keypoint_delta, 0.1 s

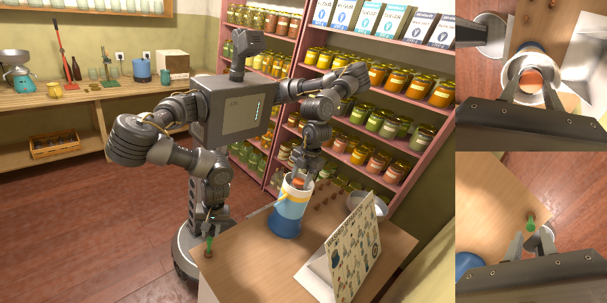R 12 692 529, 0 100 0, -100 0 -3, 34. L 339 560 696, 0 100 0, 63 0 -77, 47. Base. Camera 1685, 6 55 83, 99 -11 0

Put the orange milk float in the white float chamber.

R500500500500500500500500500 L500512500497500503503500496
